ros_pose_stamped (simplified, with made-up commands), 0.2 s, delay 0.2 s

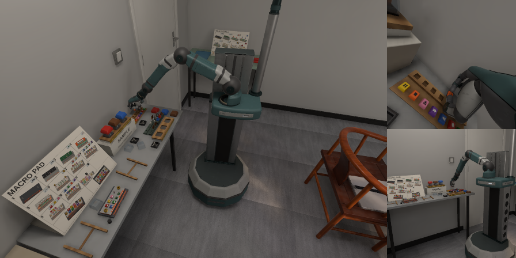R 8 -688 804, -2 -6 -100, -8 -100 6, 3, tips 17 34 107, 19 59 108, 6 44 63. Base. Camera 1169 -67 1691, -75 -11 -65, -15 99 1
pose: {position: {x: 0.0082, y: -0.6879, z: 0.8036}, orientation: {x: 0.999, y: -0.041, z: -0.007, w: 0.028}}
gripper: {position: 0.0026}
thumb: {thumb_x: 0.0173, thumb_y: 0.0338, thumb_z: 0.1065}
index: {index_x: 0.0191, index_y: 0.0585, index_z: 0.1078}
middle: {middle_x: 0.0064, middle_y: 0.0444, middle_z: 0.0631}
base: {forward: 0.0000, left: 0.0000, turn_left: 0.000}

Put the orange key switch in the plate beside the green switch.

pose: {position: {x: 0.0136, y: -0.6116, z: 0.8199}, orientation: {x: 0.999, y: -0.041, z: -0.007, w: 0.028}}
gripper: {position: 0.0000}
thumb: {thumb_x: 0.0180, thumb_y: 0.0426, thumb_z: 0.1019}
index: {index_x: 0.0203, index_y: 0.0509, index_z: 0.1034}
middle: {middle_x: 0.0065, middle_y: 0.0444, middle_z: 0.0629}
base: {forward: -0.0002, left: 0.0000, turn_left: 0.000}
